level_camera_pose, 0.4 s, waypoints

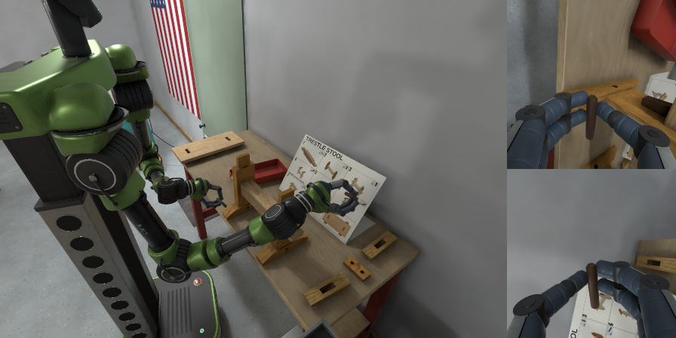R 280 510 573, 94 24 23, -12 90 -43, 7, tips 0 -12 145, 12 13 146, -12 13 146. L -169 750 840, 55 78 28, 63 -62 47, 7, tips 0 13 146, 12 -12 146, -12 -11 146. Base. Camera 833, -1 57 82, 100 2 0
R570627393594524523488590457007t500500500i500500500m500500500 L458688460555578528563438547007t500500500i500500500m500500500 B500500500

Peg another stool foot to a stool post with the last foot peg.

R570633392591534523476589462000t500507497i500495498m500494497 L456685468557578527564438546000t500492497i500506498m500508497
